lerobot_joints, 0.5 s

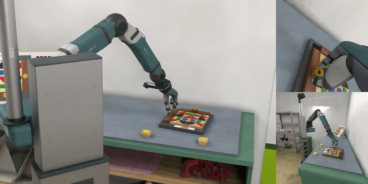R joints 80 55 87 0 -11, 183 -647 69, -11 -4 -99, 32 -95 0, 13, tips 15 27 124, 15 65 125, 7 45 63. Torso joints 710. Base. Camera -1351 439 821, 82 -47 -33, -50 -87 2
{"j1.pos": 79.9, "j2.pos": 55.1, "j3.pos": 87.5, "j4.pos": -0.1, "j5.pos": -11.1, "grip.pos": 13, "thumb_x.pos": 15.2, "thumb_y.pos": 27.1, "thumb_z.pos": 124.3, "index_x.pos": 15.0, "index_y.pos": 64.7, "index_z.pos": 125.3, "middle_x.pos": 6.8, "middle_y.pos": 44.7, "middle_z.pos": 62.5, "t1.pos": 709.6, "forward.pos": 0.0, "left.pos": 0.0, "turn_left.pos": 0.0}

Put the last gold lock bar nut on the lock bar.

{"j1.pos": 79.9, "j2.pos": 55.8, "j3.pos": 87.2, "j4.pos": -0.4, "j5.pos": -11.2, "grip.pos": 10, "thumb_x.pos": 15.2, "thumb_y.pos": 27.6, "thumb_z.pos": 124.3, "index_x.pos": 15.0, "index_y.pos": 64.3, "index_z.pos": 125.4, "middle_x.pos": 6.8, "middle_y.pos": 44.8, "middle_z.pos": 62.6, "t1.pos": 709.6, "forward.pos": 0.0, "left.pos": 0.0, "turn_left.pos": 0.0}
